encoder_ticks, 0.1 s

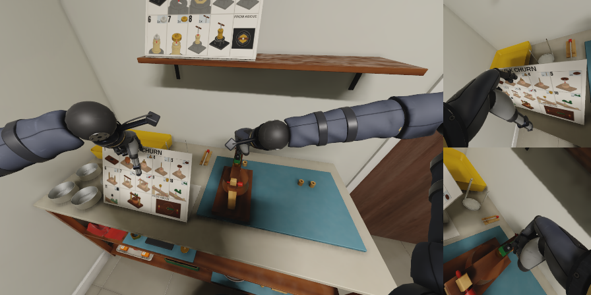R joints 122 46 -123 123 50 -55 86, 550 -146 281, 23 3 -97, 96 16 23, 0, tips 21 44 80, 17 48 125, 7 43 74, -10 40 66, -23 39 60. L joints 98 51 -83 119 64 -94 81, 522 200 316, 0 0 -100, -96 -26 0, 96, tips 15 13 123, 24 -106 124, 6 -106 125, -10 -40 66, -21 -39 59. Torso joints 705. Base. Camera 136 -13 647, 77 -12 -63, -15 -99 0
3437,2568,644,3448,2616,1425,3023,0,21,44,80,17,48,125,7,43,74,-10,40,66,-23,39,60,3167,2625,1100,3404,2780,980,2968,96,15,13,123,24,-106,124,6,-106,125,-10,-40,66,-21,-39,59,705,0,0,2048

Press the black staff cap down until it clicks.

3445,2569,648,3446,2631,1424,3013,0,22,45,80,17,49,125,7,43,74,-10,40,67,-22,38,60,3166,2624,1100,3403,2779,980,2968,96,15,13,123,24,-105,124,6,-106,125,-10,-40,67,-21,-39,59,705,0,0,2048
